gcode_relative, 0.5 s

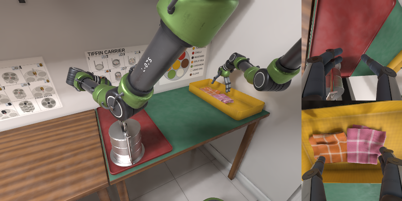R 624 -475 100, 5 -1 -100, -100 -3 -5, 126, tips 0 -76 145, 12 74 147, -12 74 147. L 630 330 173, 1 -37 -93, 34 -87 35, 45, tips 0 32 146, 12 -30 147, -12 -30 147. Base. Camera -85 400 570, 80 -33 -50, -40 -92 -4

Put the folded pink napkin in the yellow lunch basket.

T1 G91 G1 X21.2 Y2.7 Z-11.1 A0.5 B2.8 C-1.6 S126.1
T2 G91 G1 X0.0 Y0.0 Z0.0 A0.0 B0.0 C0.0 S45.3
